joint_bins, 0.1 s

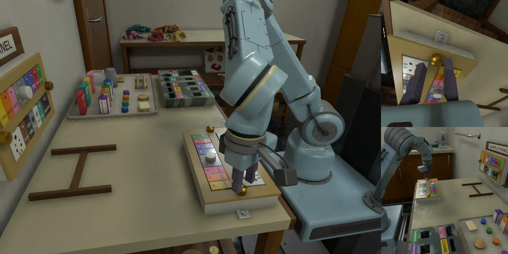R joints -163 -38 -101 109 -63 81 111, 412 258 65, 0 0 -100, 85 53 0, 31. Torso joints 321. Camera 576 600 388, -17 -86 -48, -98 19 2

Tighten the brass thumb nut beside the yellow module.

130 133 132 121 131 138 119 251 128
